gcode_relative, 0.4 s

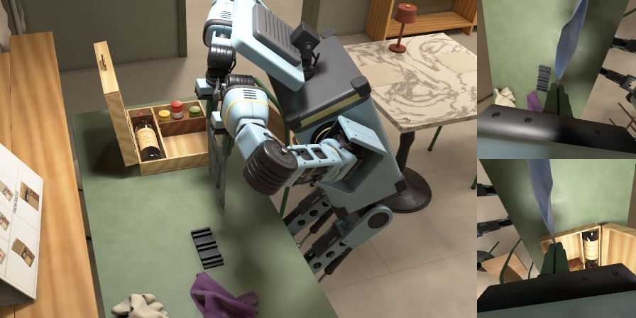R 388 -63 272, 13 -5 -99, 98 15 13, 2. L 363 132 275, 14 2 -99, -98 -14 -14, 2. Base. Camera 546 1307 1192, -14 -77 -62, -99 16 3

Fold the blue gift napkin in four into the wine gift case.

T1 G91 G1 X0.1 Y0.5 Z-0.1 A-0.3 B0.0 C0.1 S0.0
T2 G91 G1 X0.2 Y0.3 Z0.2 A0.0 B0.0 C0.0 S3.7
